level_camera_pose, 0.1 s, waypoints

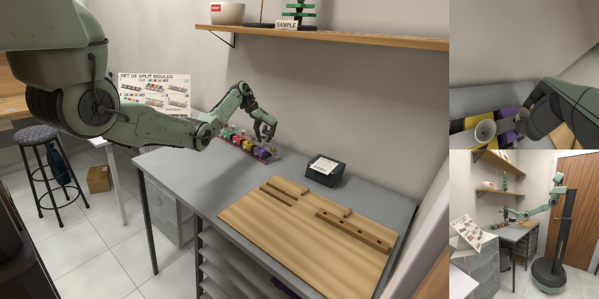R 207 501 1032, 4 100 -1, 99 -4 -12, 9, tips 20 35 148, 21 71 150, 9 54 76, -14 52 67. Base. Camera 594, 2 48 88, 100 -3 0
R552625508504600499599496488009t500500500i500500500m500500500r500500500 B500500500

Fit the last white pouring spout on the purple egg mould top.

R552627508504600499599496487000t501507498i502493497m500499500
